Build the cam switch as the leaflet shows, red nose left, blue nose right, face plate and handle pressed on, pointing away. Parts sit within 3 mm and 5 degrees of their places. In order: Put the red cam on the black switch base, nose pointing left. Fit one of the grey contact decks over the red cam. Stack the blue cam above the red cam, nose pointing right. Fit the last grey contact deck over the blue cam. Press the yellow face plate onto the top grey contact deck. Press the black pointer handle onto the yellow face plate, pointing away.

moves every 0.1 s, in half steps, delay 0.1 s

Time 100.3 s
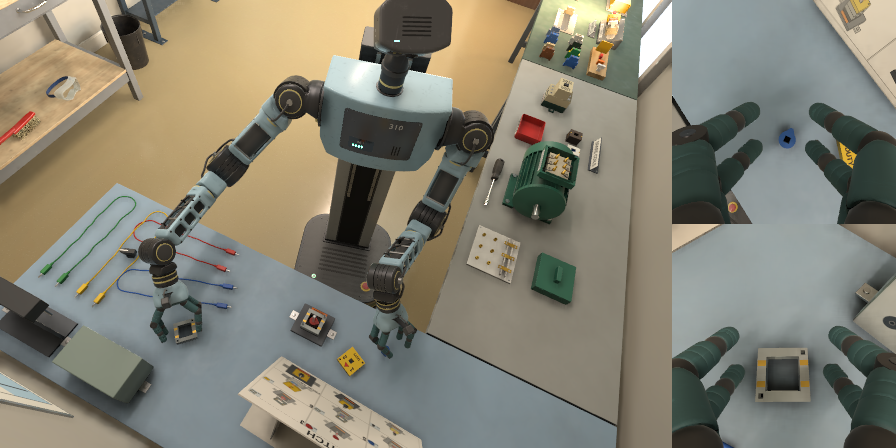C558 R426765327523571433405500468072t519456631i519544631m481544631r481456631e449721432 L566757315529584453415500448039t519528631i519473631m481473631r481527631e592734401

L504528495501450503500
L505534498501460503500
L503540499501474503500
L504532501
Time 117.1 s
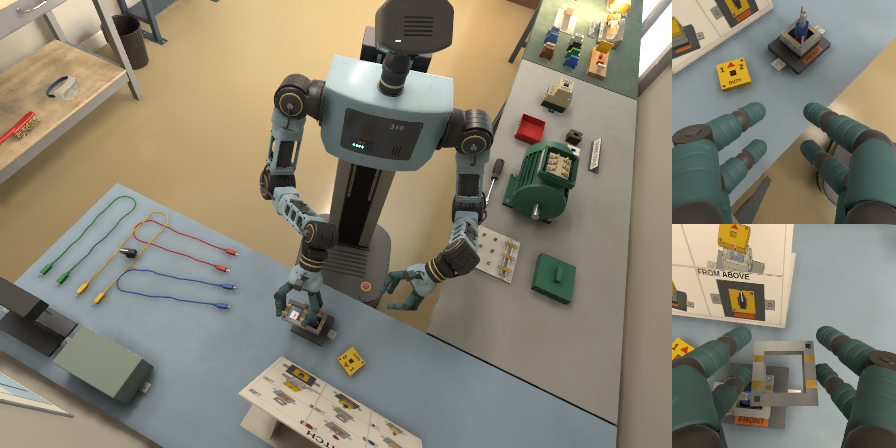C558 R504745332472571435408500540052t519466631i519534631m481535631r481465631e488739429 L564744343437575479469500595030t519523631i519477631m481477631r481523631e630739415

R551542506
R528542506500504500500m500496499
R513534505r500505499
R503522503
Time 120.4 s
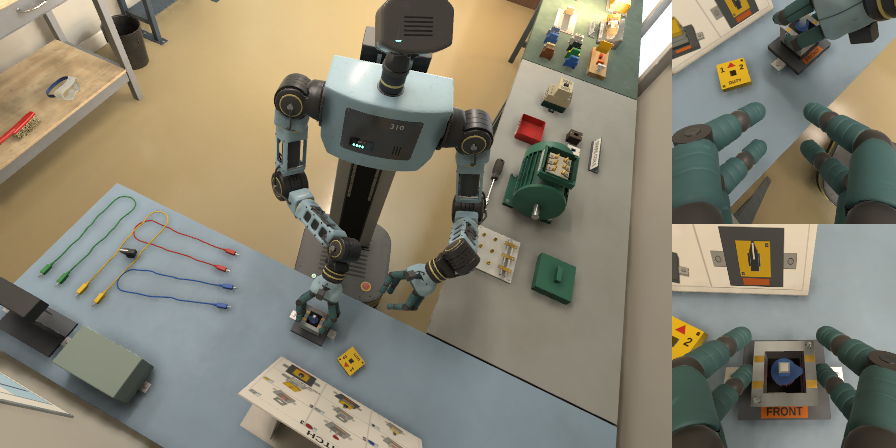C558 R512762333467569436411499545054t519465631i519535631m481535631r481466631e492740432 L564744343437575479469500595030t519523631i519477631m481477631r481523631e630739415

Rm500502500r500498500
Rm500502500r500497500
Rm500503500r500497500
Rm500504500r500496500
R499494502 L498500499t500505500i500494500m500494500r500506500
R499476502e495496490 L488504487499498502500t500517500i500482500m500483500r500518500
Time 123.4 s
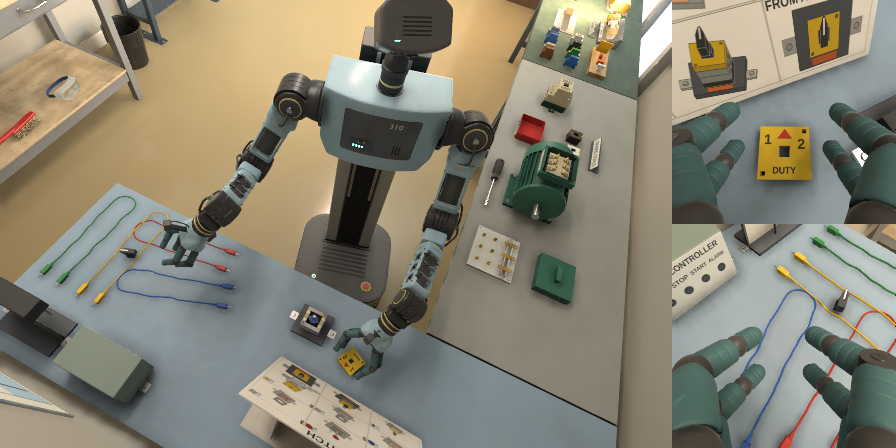C558 R412741371432571481474500597034t519475631i519525631m481525631r481475631e464736448 L538765308441567455440500580072t519544631i519457631m481456631r481544631e605736401

R367526553499534502500e472484494
R370534552499534502500e472482490
R375540549499534502500e471482485
R384546547500530500500e474482484
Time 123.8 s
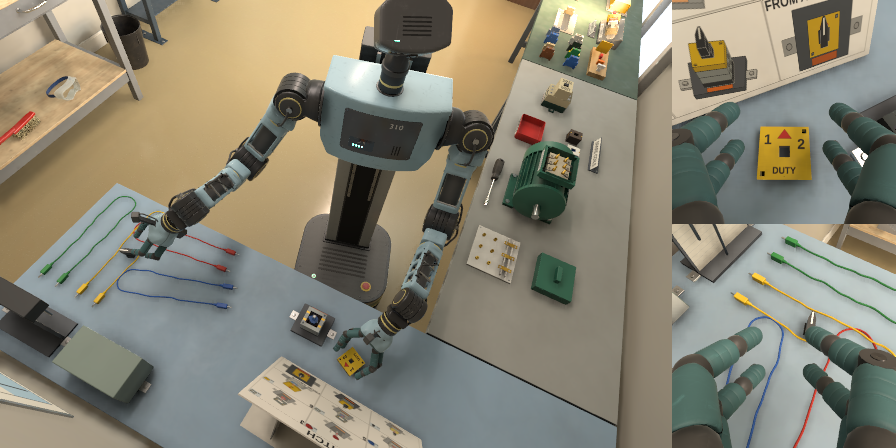C558 R391745380430571494492500600034t519475631i519525631m481525631r481475631e460734447 L538765308441567455440500580072t519544631i519457631m481456631r481544631e605736401

R399554541500526500500e476484485
R422560533500520500500e483488487
R444564524499514502500e490492492
R468560516
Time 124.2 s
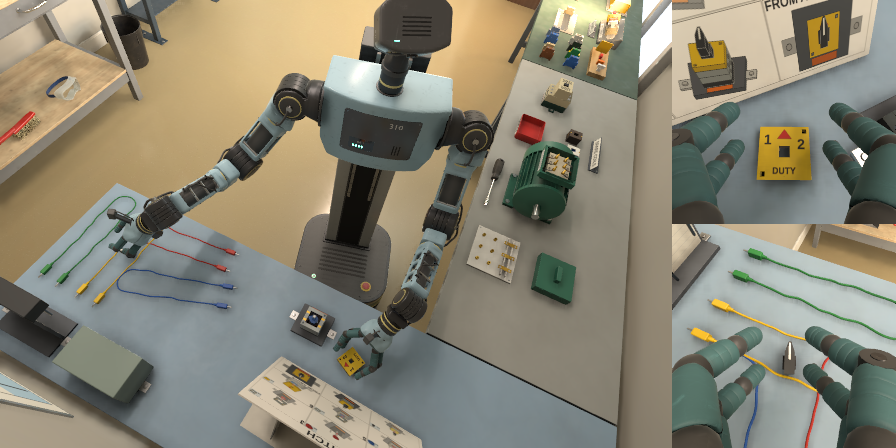C558 R375754386430571504506500600034t519475631i519525631m481525631r481475631e456732445 L538765308441567455440500580072t519544631i519457631m481456631r481544631e605736401

R484552509
R495536507
hold
hold
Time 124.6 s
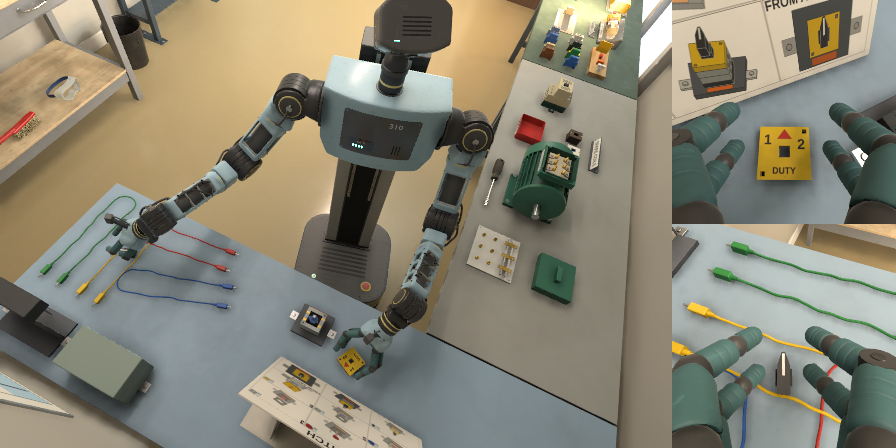C558 R372762387430571505508500600034t519475631i519525631m481525631r481475631e457732445 L538765308441567455440500580072t519544631i519457631m481456631r481544631e605736401

hold
hold
R502498501
L502504501
L501516503
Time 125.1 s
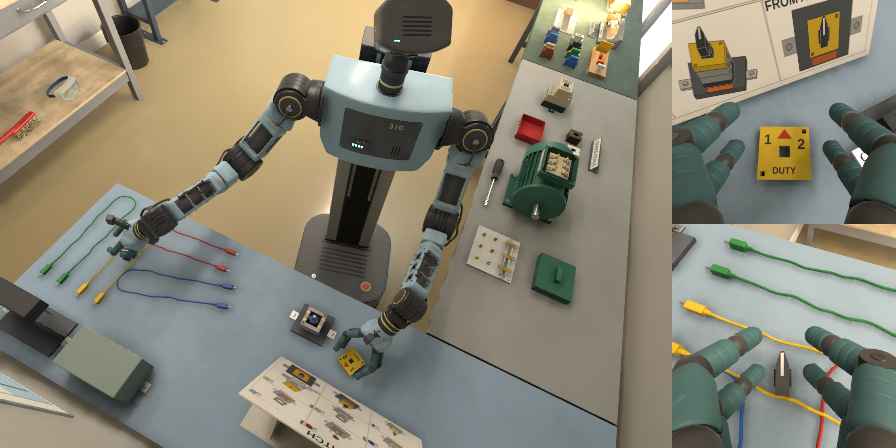C558 R372762387430571505508500600034t519475631i519525631m481525631r481475631e457732445 L538765308441567455440500580072t519544631i519457631m481456631r481544631e605736401

L501528503
L501534503
L500532500
L500528500
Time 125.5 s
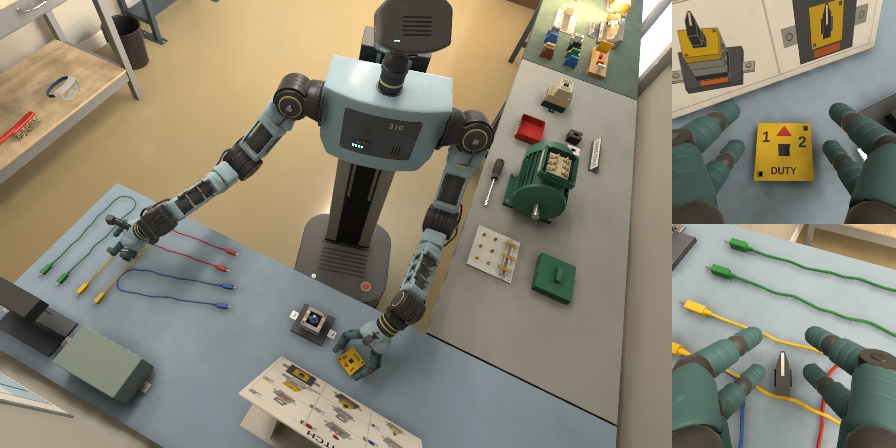C558 R372762387430571505508500600034t519475631i519525631m481525631r481475631e457732445 L538770308441567455440500580072t519544631i519457631m481456631r481544631e605737401

L502520501
hold
hold
hold
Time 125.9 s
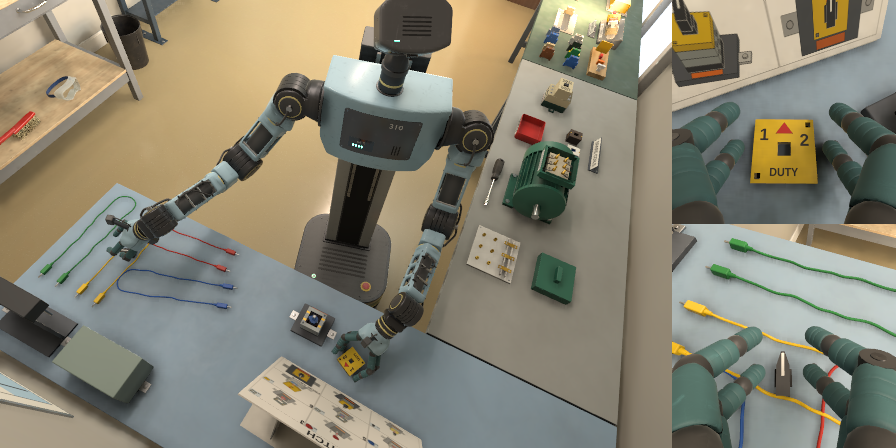C558 R372762387430571505508500600034t519475631i519525631m481525631r481475631e457732445 L538772308441567455440500580072t519544631i519457631m481456631r481544631e605737401

Lt500489500i500511500m500511500r500489500
hold
Lt500500499i500502500m500501500r500498500
Lt500490498i500517497m500517497r500482497
Lt500476494i500536489m500536489r500463489
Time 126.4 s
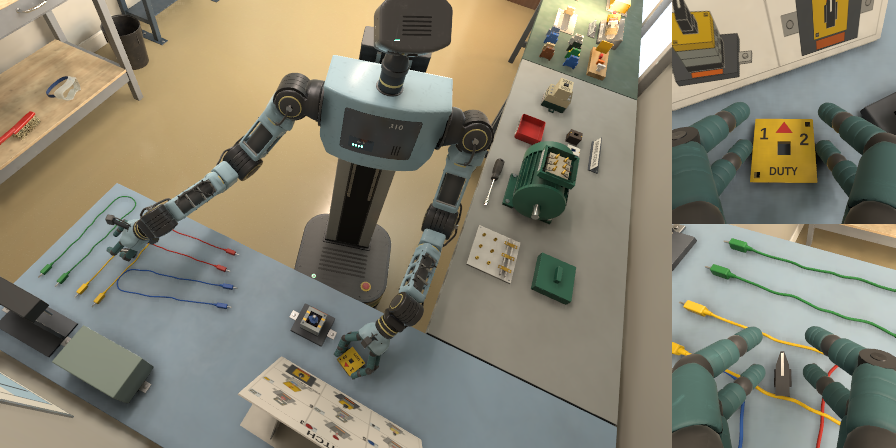C558 R372762387430571505508500600034t519475631i519525631m481525631r481475631e457732445 L538772308441567455440500580057t519537631i519464631m481463631r481537631e605737401

Lt500463487i500551474m500552474r500448474
Lt500506501i500490502m500501500r500499500
Lt500519506
Lr500498500
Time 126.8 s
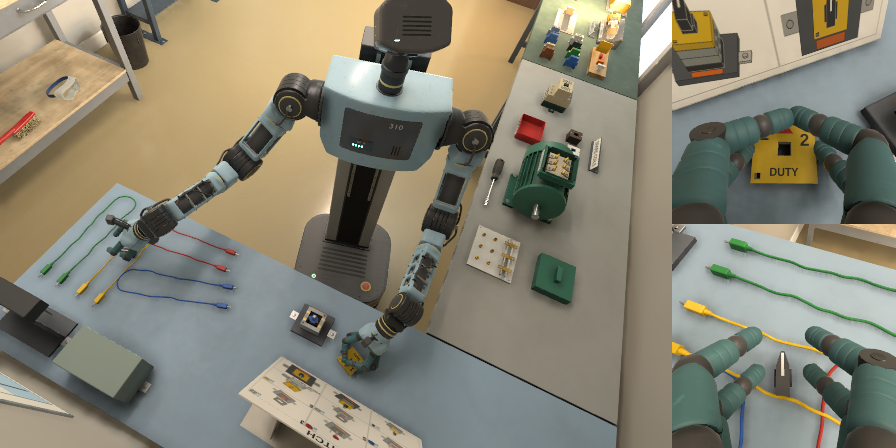C558 R372762387430571505508500600034t519475631i519525631m481525631r481475631e457732445 L538772308441567455440500580012t519519628i519491625m481466631r481534631e605737401

hold
Lt500502500m500503500r500497501
Lr500496501
Lm500504500e507498494
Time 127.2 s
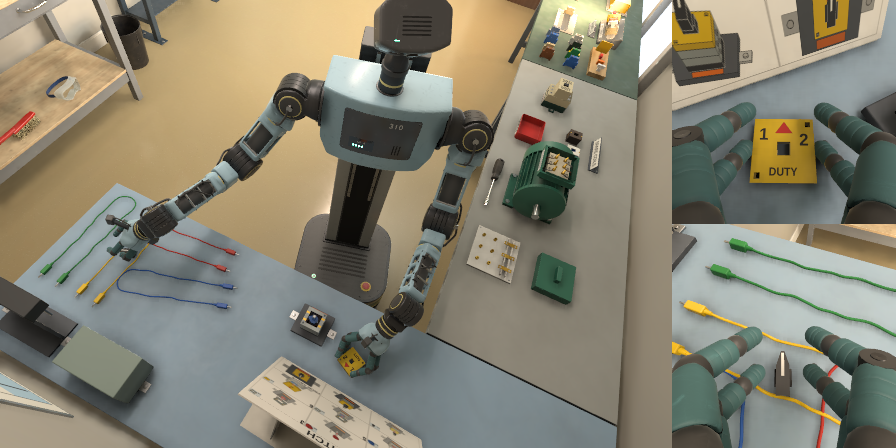C558 R372762387430571505508500600034t519475631i519525631m481525631r481475631e457732445 L538772308441567455440500580047t519532631i519469631m481465631r481534631e605737401

Lm500505500r500496500e519496488
L500500500t500498500i500502500m500502500r500497500e530492483
L500490500t500494499i500509499m500510499r500489498e530492483
L501472503t500481495i500528492m500529492r500471491
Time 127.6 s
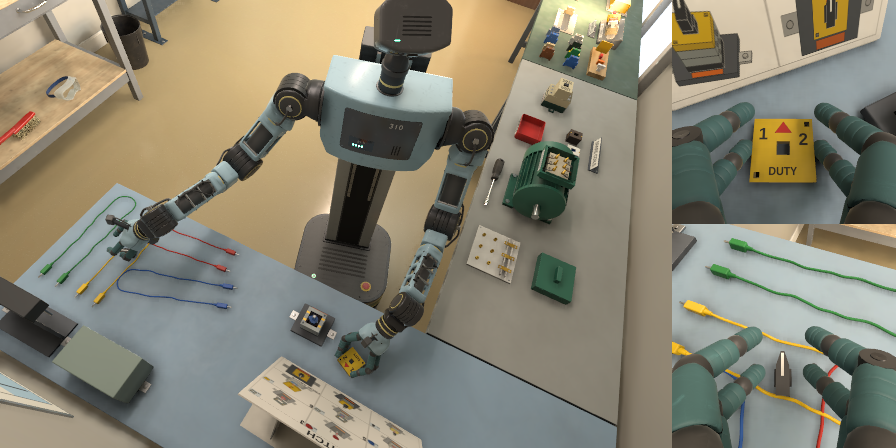C558 R372762387430571505508500600034t519475631i519525631m481525631r481475631e457732445 L538772308441567455440500580046t519531631i519469631m481465631r481534632e608736399

L498446506499494502500t500471488i500543479m500547479r500454478
L491424512499486502500t500505502i500493502m500503500r500497500
L478412526500478500500t500515505m500506500r500496500
L462404539500470500500m500508500
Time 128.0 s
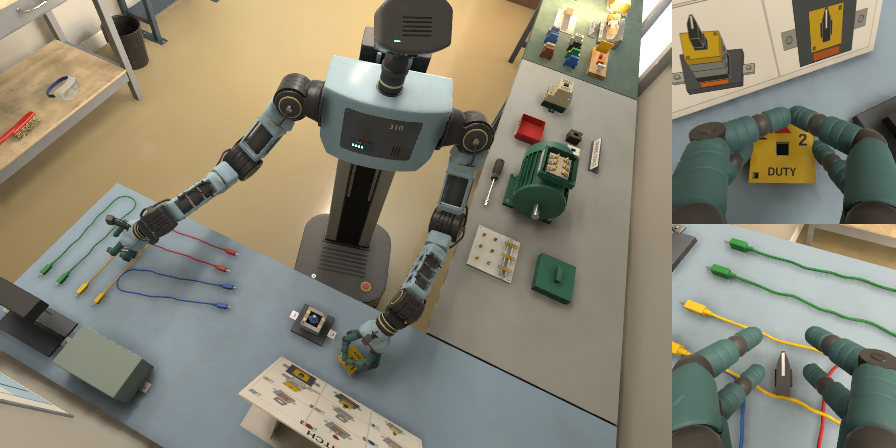C558 R372762387430571505508500600034t519475631i519525631m481525631r481475631e457732445 L537764309442567453437500577011t519518628i519491626m481465631r481533631e608736400

L443408556500466500500m500510499r500494499
L432416567500462500500m500510499r500492499
L423432576500462500500i500498500m500511499r500491499
L422446578499464502500m500512499r500490499e438500530
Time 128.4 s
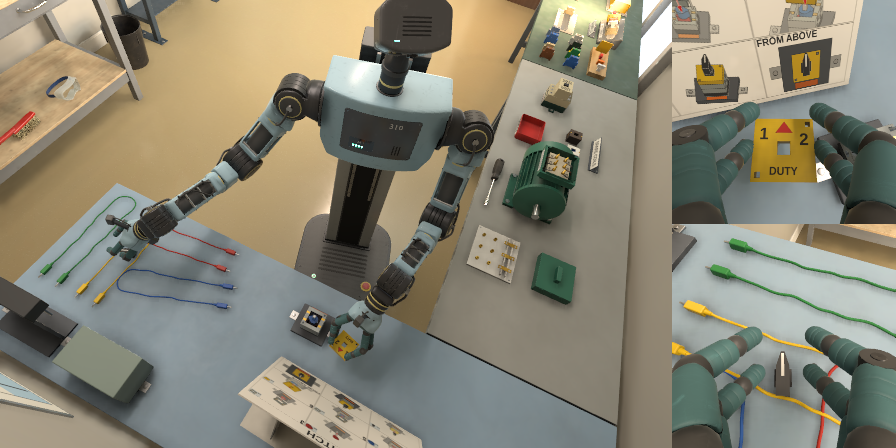C558 R372762387430571505508500600034t519475631i519525631m481525631r481475631e457732445 L529751317452567444424500565040t519528631i519472631m481466632r481534631e599738406

L425464575499466502500m500513498r500489499e457494512
L430480568499470502500m500513498r500488499e478490492
L442500557497476501500m500514497r500486498e489490483
L455516545500484500500r500485498e493494489
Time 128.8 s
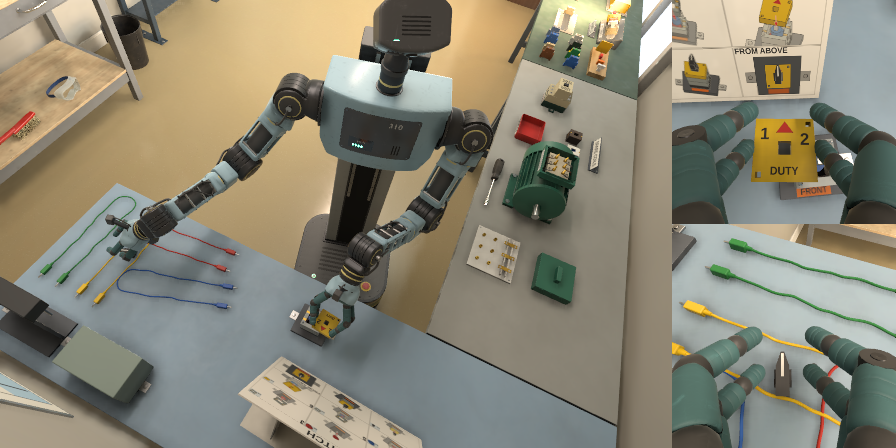C558 R372762387430571505508500600034t519475631i519525631m481525631r481475631e457732445 L517745328463567436413500550041t519528631i519471631m481467632r481534632e593737407

L474526531m500515497r500484498
L487530517m500516497r500483497
L497524507r500482497
L500514504500500500500m500517496r500481496
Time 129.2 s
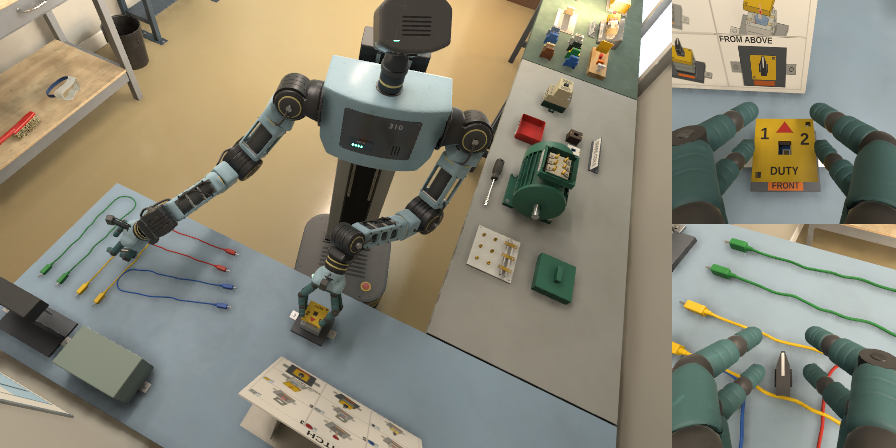C558 R372762387430571505508500600034t519475631i519525631m481525631r481475631e457732445 L512749333467567434411500545041t519528631i519471631m481467632r481534632e593737407

Lm500518496r500480496
Lm500519496r500479496
Lr500479495
Lm500520495r500478495
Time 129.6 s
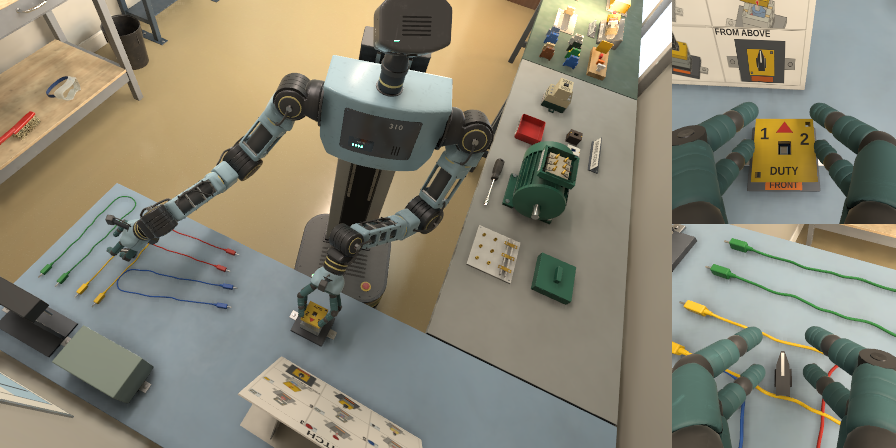C558 R372762387430571505508500600034t519475631i519525631m481525631r481475631e457732445 L512750333467567434411500545041t519528631i519471631m481467632r481534632e593737407

L504500501499500502500m500521495r500477495
L504502501500500504500r500476494
L504506501500500506500m500522494r500475494
L504506501m500523494
L504510501m500524494r500474493
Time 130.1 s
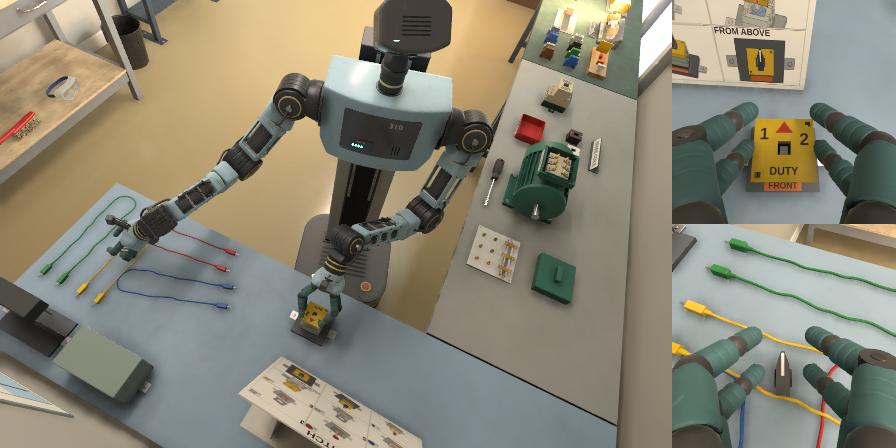C558 R372762387430571505508500600034t519475631i519525631m481525631r481475631e457732445 L512751333465566434411498545041t519528631i519471631m481467632r481534632e594737408

L504510501r500473493
L502512501m500525493r500472492
L502516501m500526493
L502518501r500471492
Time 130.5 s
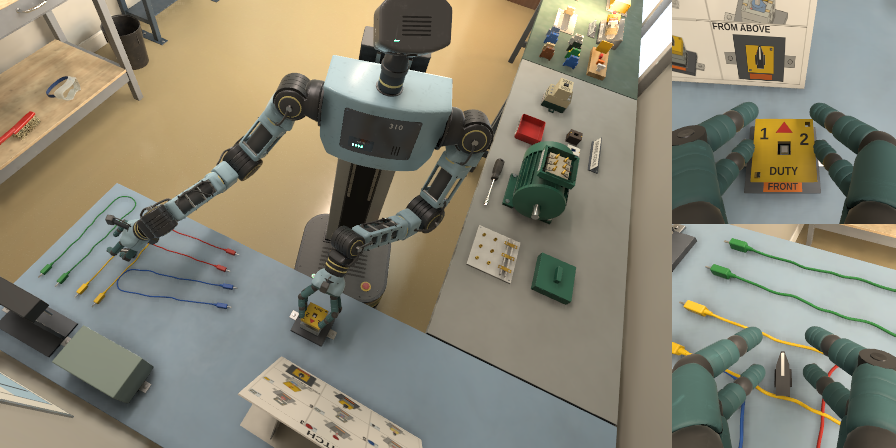C558 R372762387430571505508500600034t519475631i519525631m481525631r481475631e457732445 L512753333465566434411498545041t519528631i519471631m481467632r481533632e594738408

L503518503m500527492r500470491
L501514503m500528492
L501512503m500529491r500469490
L502510501r500468490
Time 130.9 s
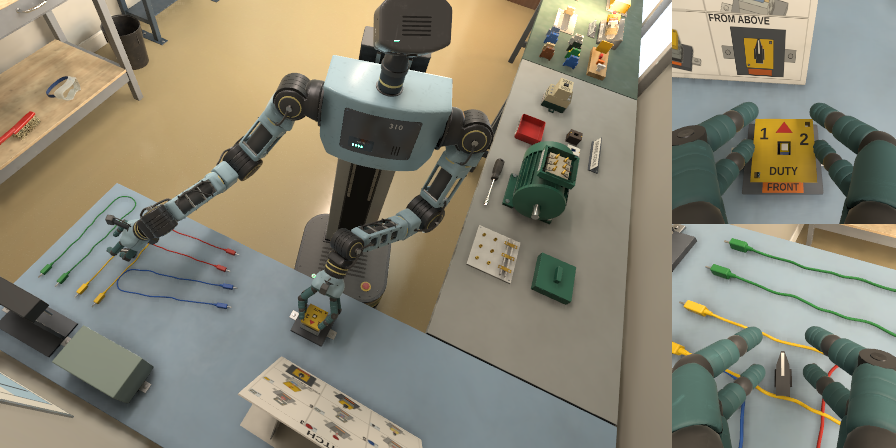C558 R372762387430571505508500600034t519475631i519525631m481525631r481475631e457732445 L512756333465566434411498545041t519528631i519471631m481467632r481533631e595738409

L502508501m500530491r500467490
Lm500531490r500467489
Lr500466489
Lm500532489r500465488
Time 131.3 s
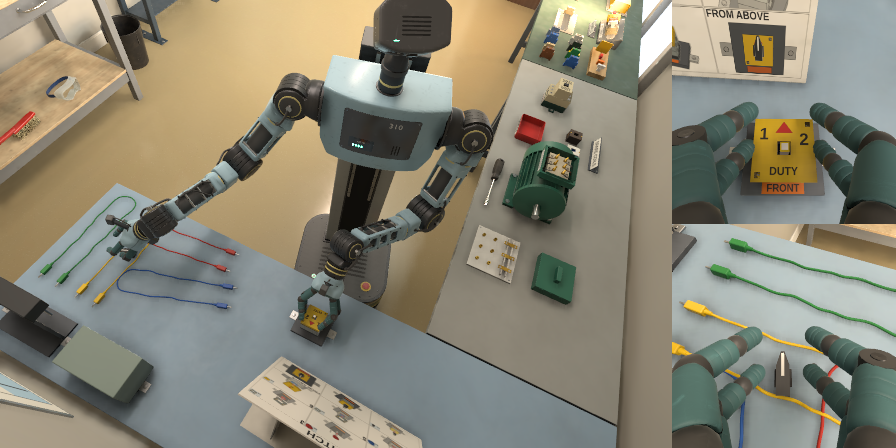C558 R372762387430571505508500600034t519475631i519525631m481525631r481475631e457732445 L512757333465566434411498545041t519528631i519471631m481467632r481533631e595738409

Lm500533489
Lr500464488
Lm500534488r500464487
Lr500463487
L503504503m500535488r500462486
L503512503m500536487
L503520503r500461485
L504522501m500537486
L504524501r500460484
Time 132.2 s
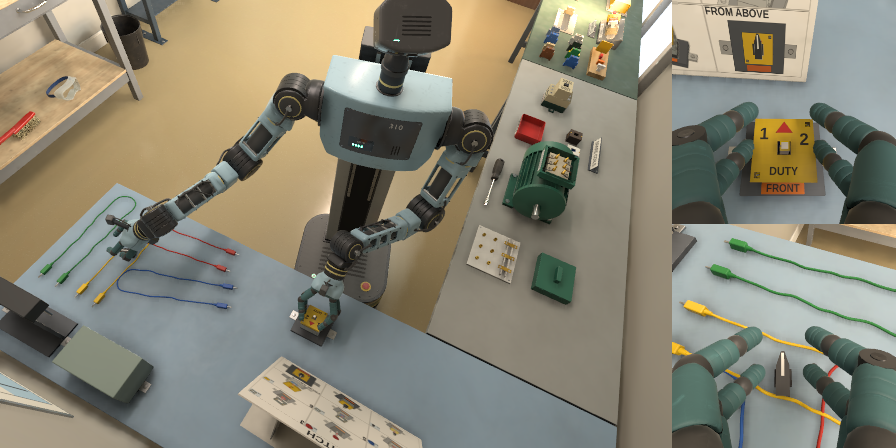C558 R372762387430571505508501600034t519475631i519525631m481525631r481475631e457732445 L512758333465566433411498545041t519528631i519471631m481467631r481533631e595738410

L502526501m500538486r500459484
L502526501m500538485
Lm500539485r500459484
Lm500540485r500458484
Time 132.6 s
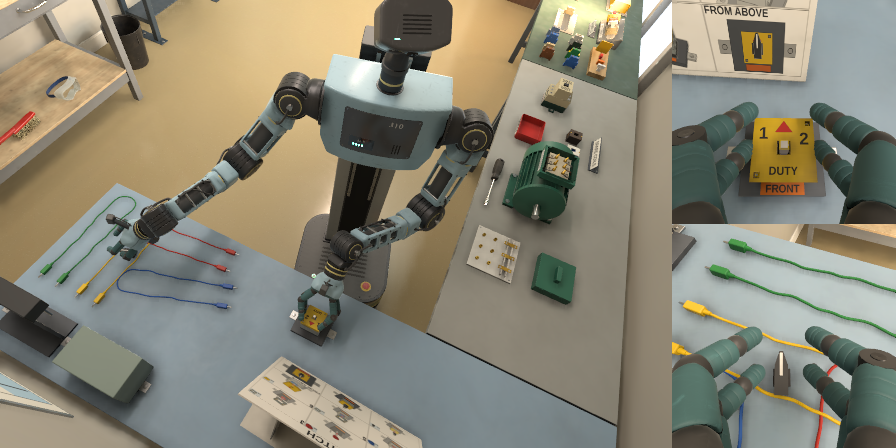C558 R372762388430571505508501600034t519475631i519525631m481525631r481475631e457732445 L512759333465565433411498545041t519528631i519471631m481467631r481532631e595738410

hold
Lm500541485
Lm500541484
L504520501m500542484
L504512501
L504502501e506500496
L504494501
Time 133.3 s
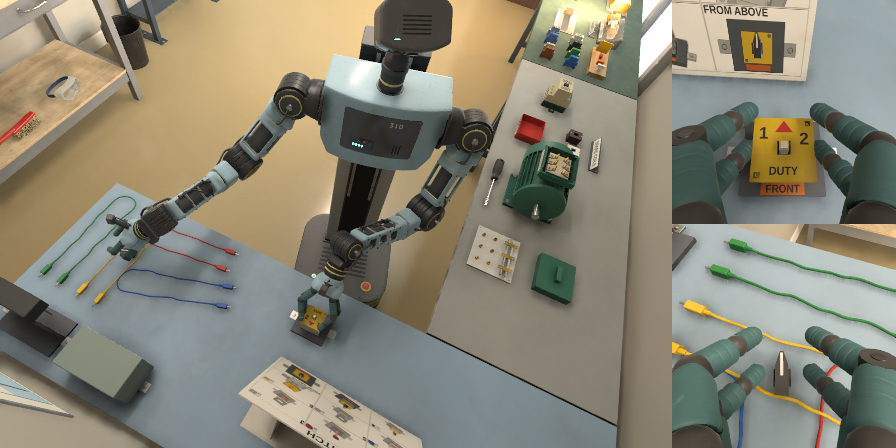C558 R372762387430571505508501600034t519475631i519525631m481525631r481475631e457732445 L512758333465566433411498545041t519528631i519471631m481467631r481533631e595738410

L504490501
L504490501
hold
hold
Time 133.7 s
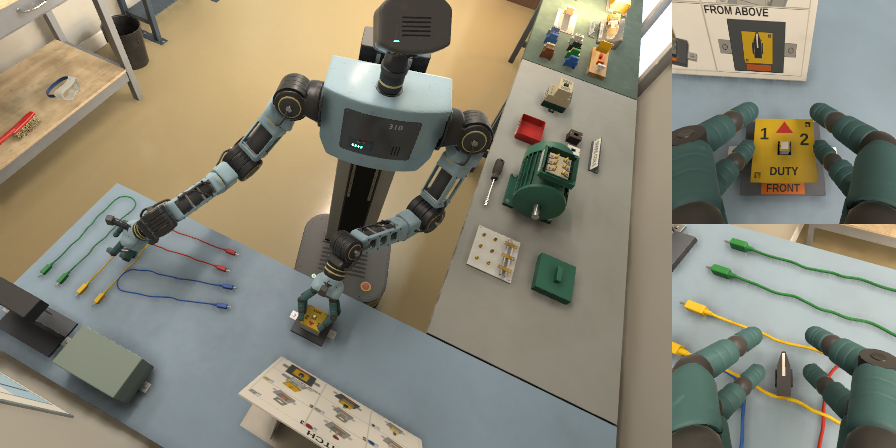C558 R372762387430571505508500600034t519475631i519525631m481525631r481475631e457732445 L512758333465566434411498545041t519528631i519471631m481468631r481533632e595738409

Lt500504500i500496500m500539485r500460485
Lt500512500i500488500m500532489r500467489
Li500489500m500530490r500468489
Lm500529491r500469490
Lm500528491r500471490
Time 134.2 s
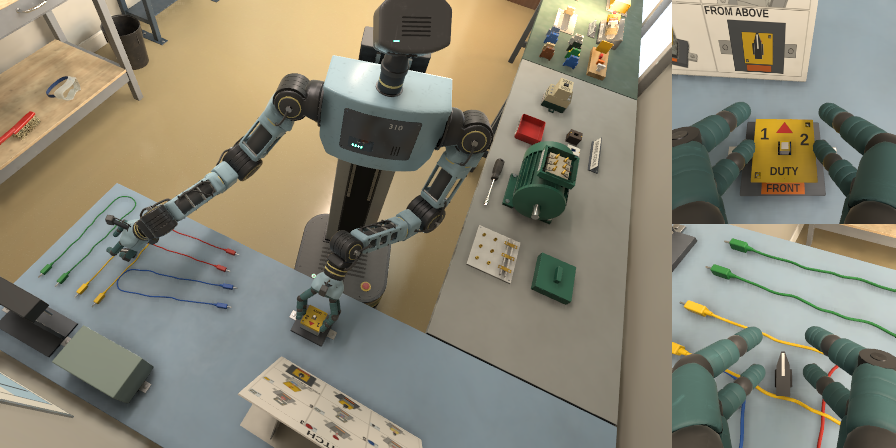C558 R372762387430571505508500600034t519475631i519525631m481525631r481475631e457732445 L512758333465566434411498545061t519539631i519462631m481468631r481533632e595738409

Lm500527492r500472491
Lm500525492r500473491
Lm500524493r500474492
Lm500522493r500475492
Lm500521494r500476493
Lm500520494r500477493
Lm500519495r500478494
Lm500518495r500479494
Lm500516496r500481494
Lm500515496r500482495
Lm500514497r500483495
Lm500513497r500484496
Lm500511498r500485497
Lm500510498r500486497
Lm500509498r500487497
Lm500508499r500488498
Lm500507499r500489498
Lm500505499r500490498
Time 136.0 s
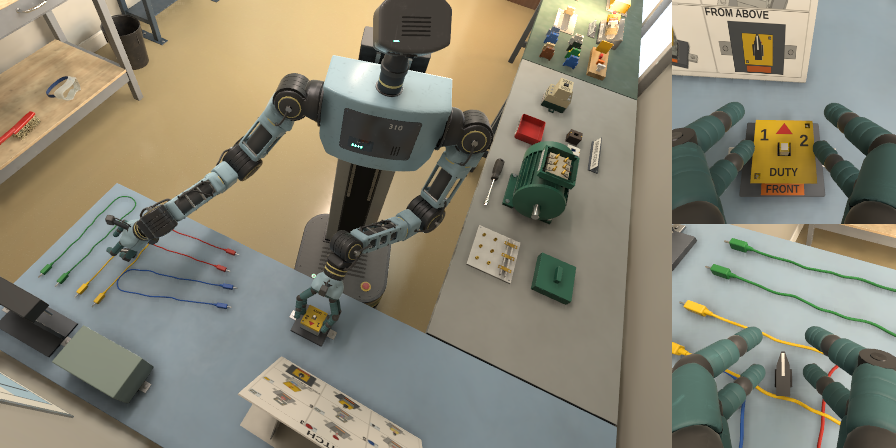C558 R372762387430571505508500600034t519475631i519525631m481525631r481475631e457732445 L512758333465566433411498545064t519540631i519460631m481466631r481534630e595738409

Lm500504499r500492499
Lm500503500r500493499
Lm500502500r500494499
Lm500501500r500495500
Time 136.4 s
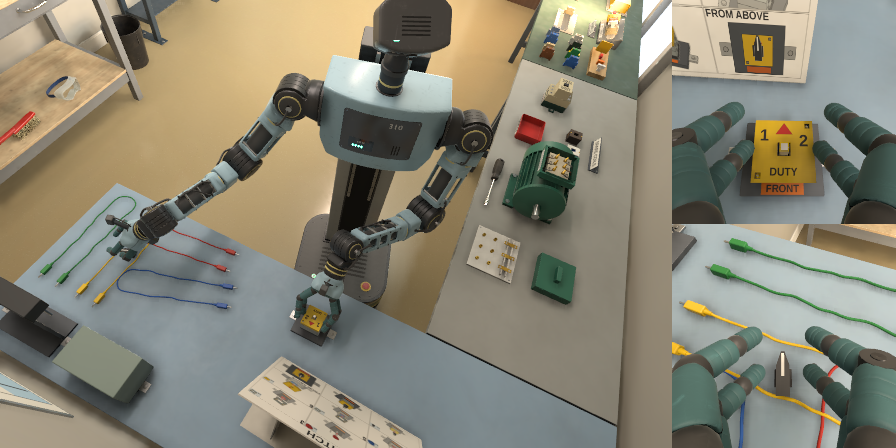C558 R372762387430571505508500600034t519475631i519525631m481525631r481475631e457732445 L512757333465566434411498545064t519540631i519460631m481465631r481534630e595738409

L506482502m500501500r500496500
L507460503m500499500r500497500
L530438507r500498500
L556428515503500497500m500496500r500504500
L592434522506500496500m500495500r500507500e551510502
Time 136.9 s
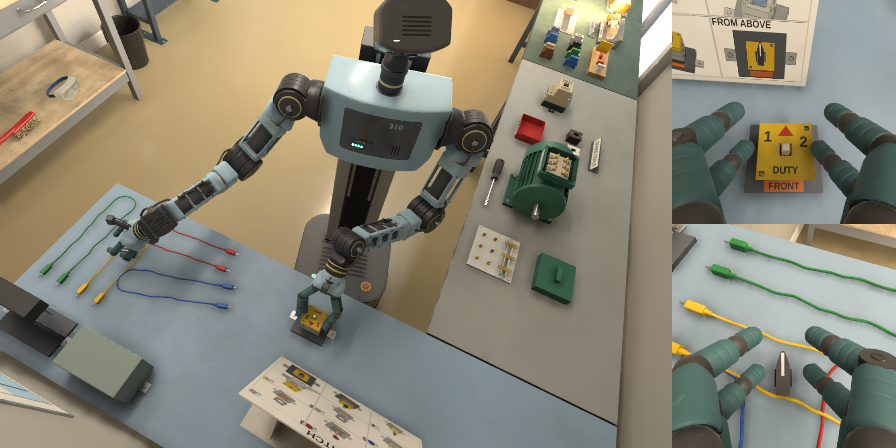C558 R372762387430571505508500600034t519475631i519525631m481525631r481475631e457732445 L514751333465566434411498545064t519540631i519460631m481465631r481532631e596738409

L618442527507500494500r500507500e568512506
L636456531508500495500e584514514
L644468532508500495500
L641478533509500493500
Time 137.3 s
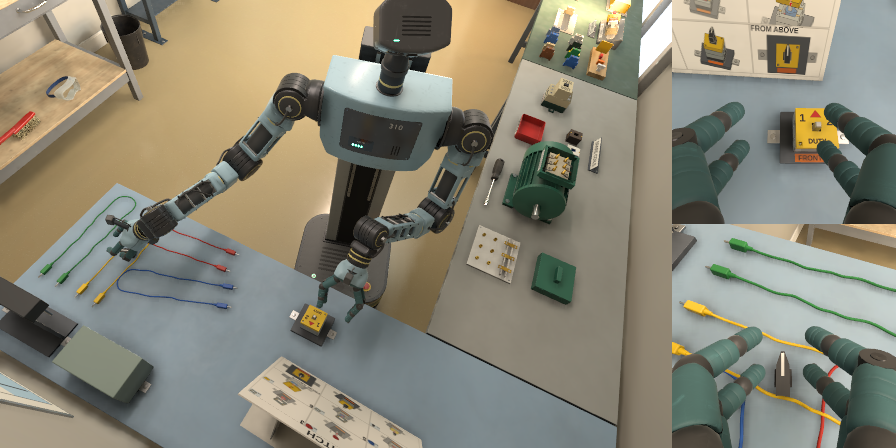C558 R372762387430571505508500600034t519475631i519525631m481525631r481475631e457732445 L532742337466569436411498545064t519540631i519460631m481461631r481539631e608741411

L636488531507500492500
L624496529507500494500
L610504526507500494500e578496536
L589514520e568494534
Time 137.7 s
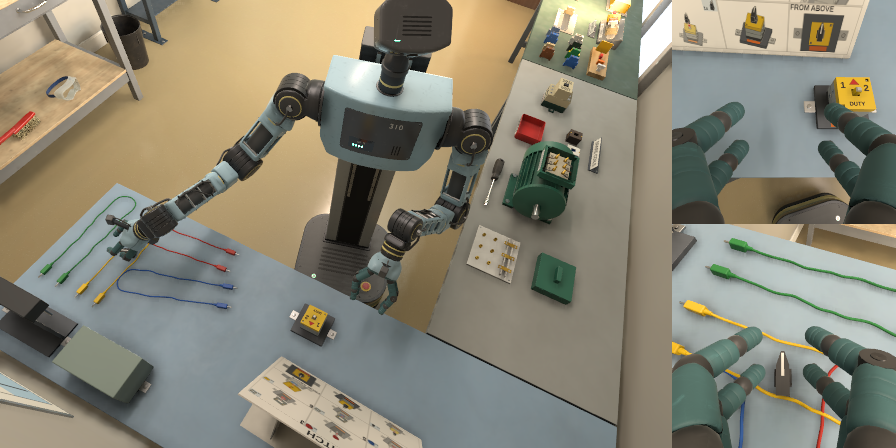C558 R372762387430571505508500600034t519475631i519525631m481525631r481475631e457732445 L552740341468572439411499545064t519540631i519460631m481460631r481539631e622741417

L568522517
L545522510
hold
hold
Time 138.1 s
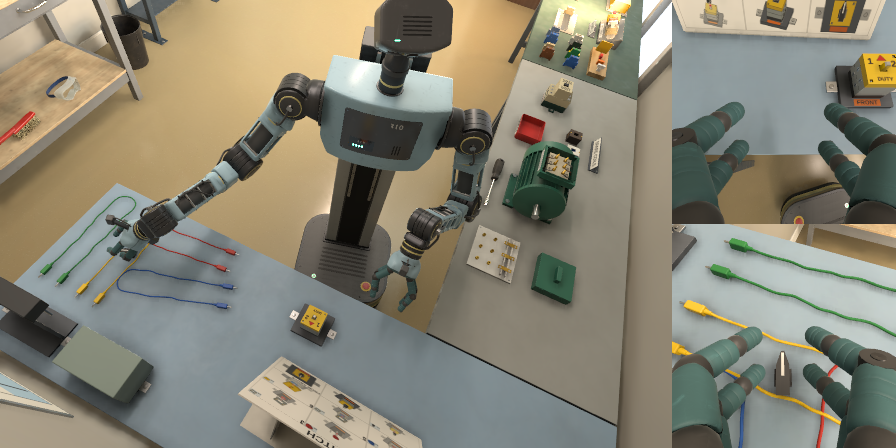C558 R372762387430571505508500600034t519475631i519525631m481525631r481475631e457732445 L563743343469574440411500545064t519540631i519460631m481460631r481539631e629741421

hold
hold
R504516501
R504532500
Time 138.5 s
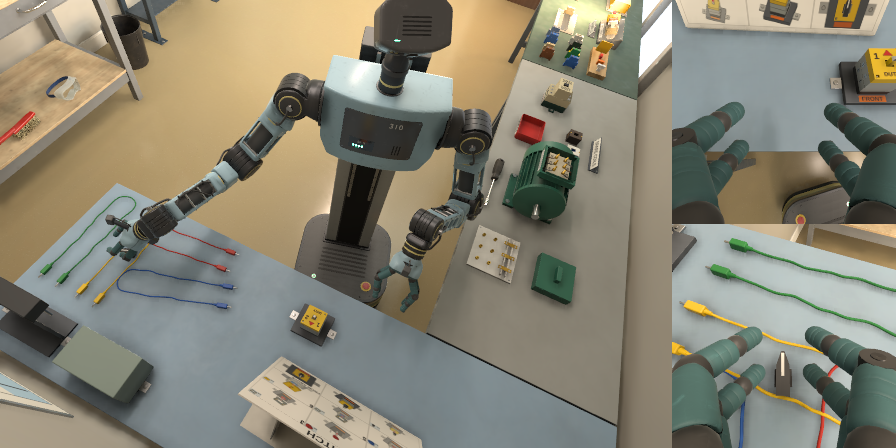C558 R372763387430571505508500600034t519475631i519525631m481525631r481475631e457732445 L563744343469574440411500545064t519540631i519460631m481460631r481539631e630740422

R504542500
R504538500
R504524500
hold
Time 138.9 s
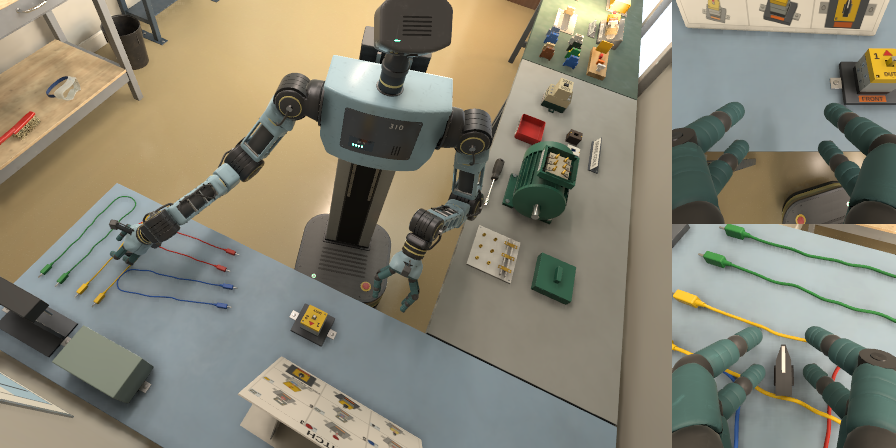C558 R373769387430571505508500600034t519475631i519525631m481525631r481475631e458733445 L563744343469574440411500545064t519540631i519460631m481460631r481539631e630740421

hold
R502500501t500505500i500495500m500496500r500504500
hold
Rt500505500m500496500r500504500
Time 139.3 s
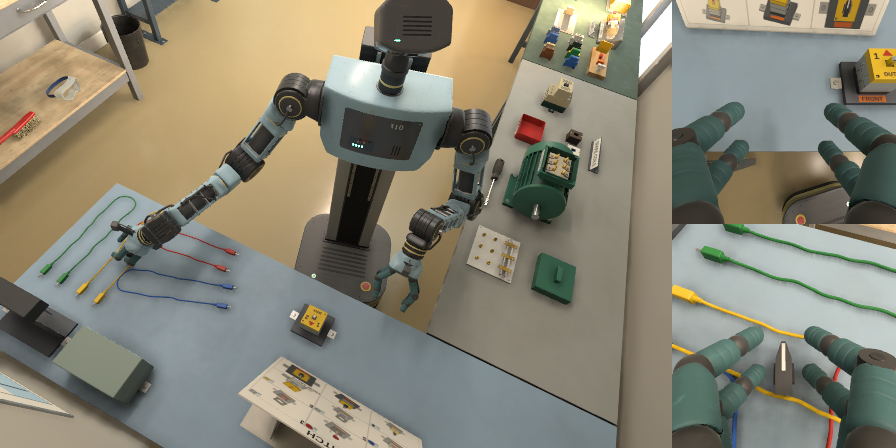C558 R373770387430571505508500600027t519479631i519522631m481522631r481477631e458733445 L563744343469574440411500545064t519540631i519460631m481460631r481539631e630740422

Rt500505500i500495500m500496500r500504500
Rt500505500i500496500m500496500r500504500
Rt500505500i500496500m500496500r500504500
Rt500505500i500496500m500496500r500504500
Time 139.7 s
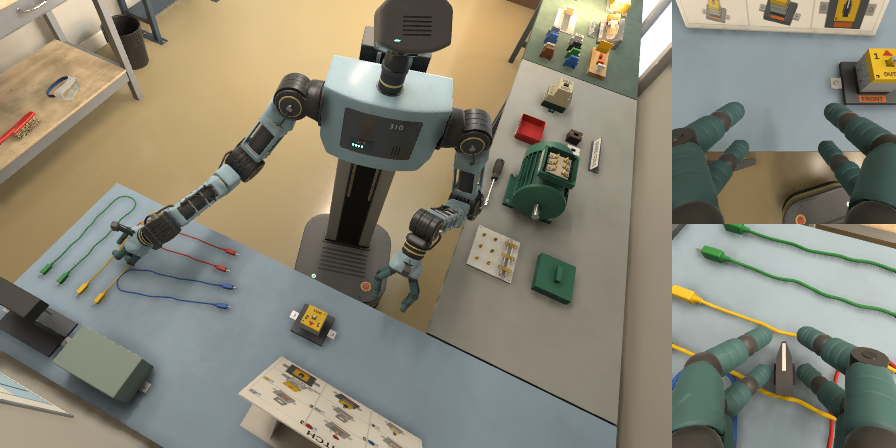C558 R373770387430571505508500600016t519484631i519517631m481518631r481482631e458733445 L563744343469574440411500545064t519540631i519460631m481460631r481539631e630740422

Rt500505500i500496500m500496500r500504500
Rt500505500i500496500m500496500r500504500
Rt500505500i500496500m500496500r500504500
Rt500505500i500496500m500496500r500504500
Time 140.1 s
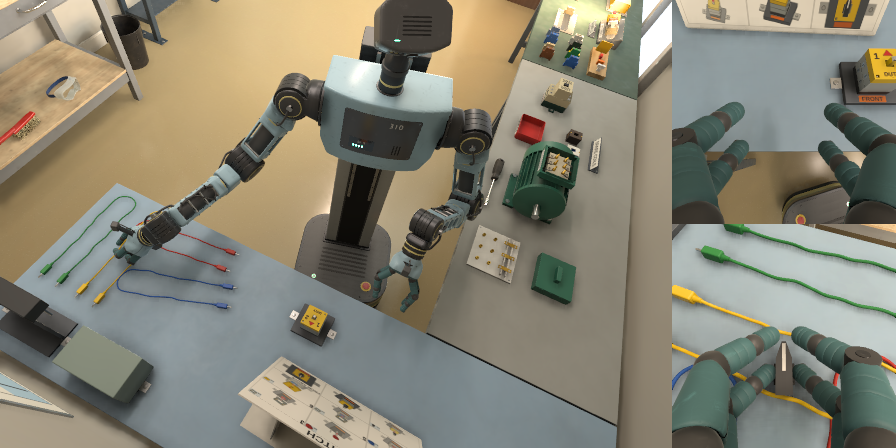C558 R373770387430571505508500600006t519491631i519513631m481514631r481486631e458733445 L563744343469574440411500545064t519540631i519460631m481460631r481539631e630740422

Rt500505500i500496500m500501500r500499500
Rt500504500i500496500m500501500r500499500
Ri500496500
R502494501i500495500
R504478501i500499499m500498499r500501499
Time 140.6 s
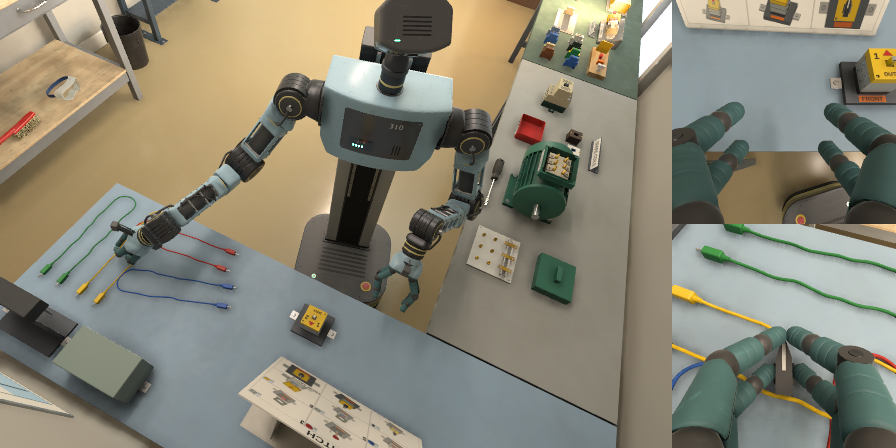C558 R373770387430571505508500600000t519495632i519509631m481515631r481485631e458733444 L563744343469574440411500545064t519540631i519460631m481460631r481539631e630740422

R511458500500498500500t500504498i500495498m500494498r500506498
R531438492500494500500
R556430482502488501500t500504498i500495498e506506513
R583432471502482501500e514512520
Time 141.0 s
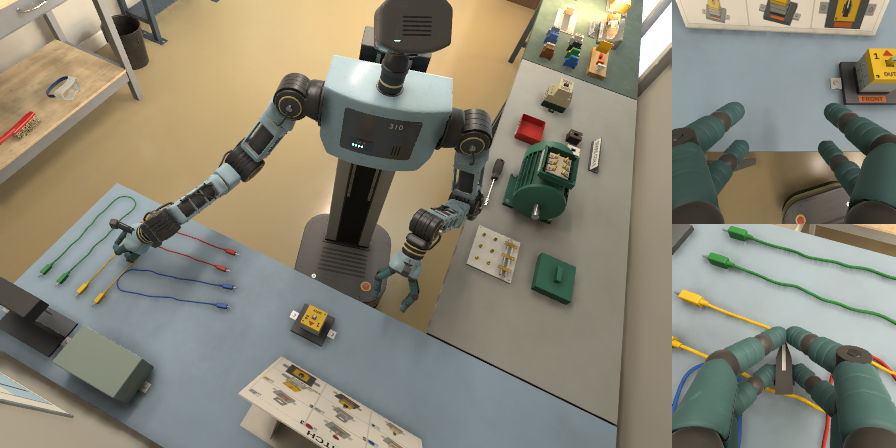C558 R375764386430571504506500600000t519496631i519508631m481513631r481486631e459733446 L563744343469574440411500545064t519540631i519460631m481460631r481539631e630740422

R605438464500474500500e521514523
R620448459500470500500e528518523
R627454456500466500500e529518519
R630460455500466500500e529516513
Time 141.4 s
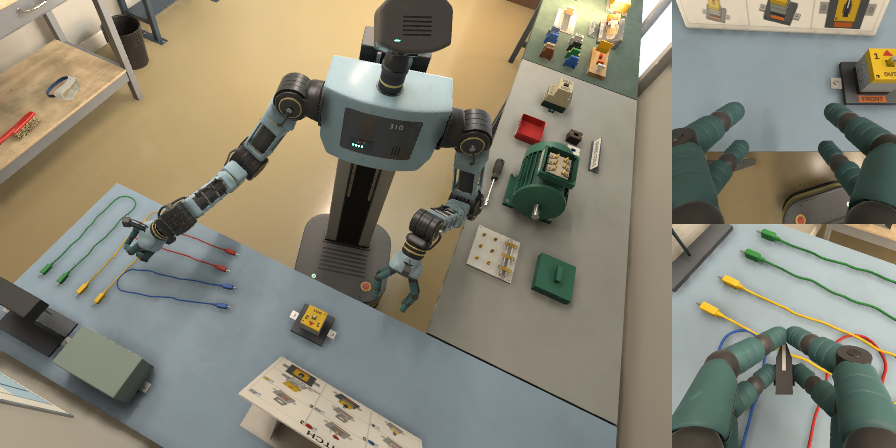C558 R390754380429570495493500600000t519496631i519508631m481513631r481487631e463736449 L563744343469574440411500545064t519540631i519460631m481460631r481539631e630740421

R633466453500466500500e529516509
R633470453500466500500i500496498e528514504
R635474452501466498500e528512500
R635476452501464498500e526510495
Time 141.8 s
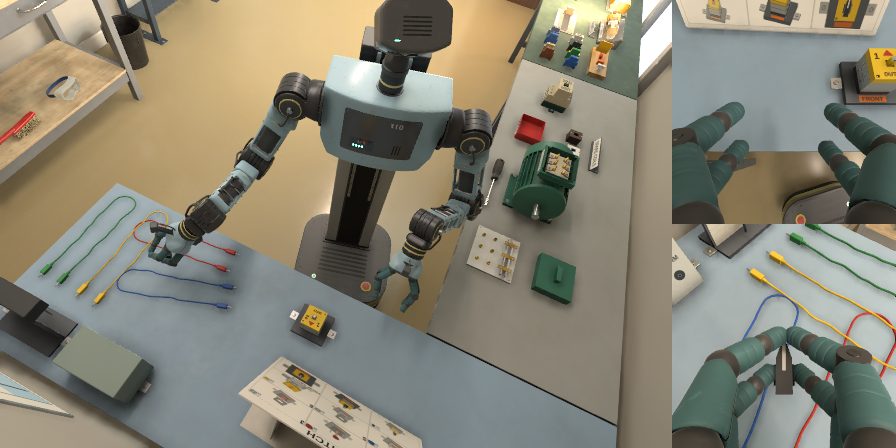C558 R411749372431570482475500597000t519496631i519508631m481513631r481487631e467738451 L564744343469574440411500545064t519540631i519460631m481460631r481539631e630741421

R635478452501464498500t500503499e525510490
R635482452500464500500e526510486 L501500503
R635482452498466499500e526508482
R635484452498466499500i500496498e527506478
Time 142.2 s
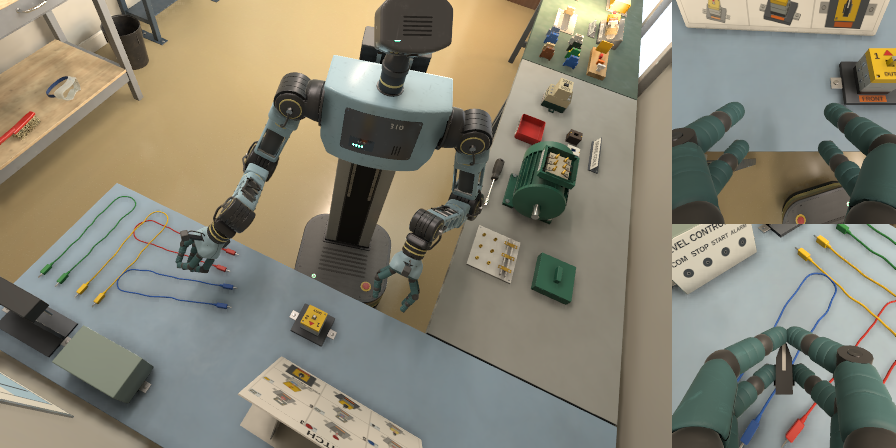C558 R431746364436570470457500590000t519496631i519509631m481513631r481487631e471740449 L564744343469574440411500545064t519540631i519460631m481460631r481539631e630741421

R635486452501464498500t500502498e527506474
R635488452501464498500e529506468
R637488453501464498500t500502499e532504465
R637490453498464499500e533504463
